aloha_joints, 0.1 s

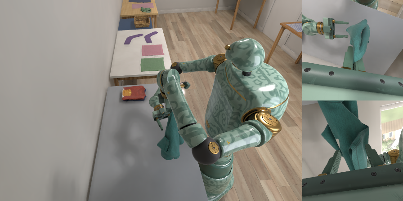R joints 68 34 -98 85 -23 58 -131, 401 15 272, -26 96 -9, -96 -26 -1, 61. L joints 104 28 -69 97 160 -135 -49, 407 89 509, -7 -16 -98, -10 98 -15, 3. Torso joints 446. Base. Camera 502 662 1135, -1 -71 -70, -100 5 -4
[1.808, 0.487, -1.206, 1.689, 2.801, -2.357, -0.847, 0.03, 1.194, 0.586, -1.704, 1.485, -0.397, 1.014, -2.287, 0.55, 0.446, 0.000, 0.000, 0.000]

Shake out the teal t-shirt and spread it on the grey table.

[1.808, 0.487, -1.206, 1.688, 2.802, -2.358, -0.848, 0.00, 1.190, 0.574, -1.705, 1.510, -0.384, 0.965, -2.272, 0.55, 0.446, 0.000, 0.000, 0.000]
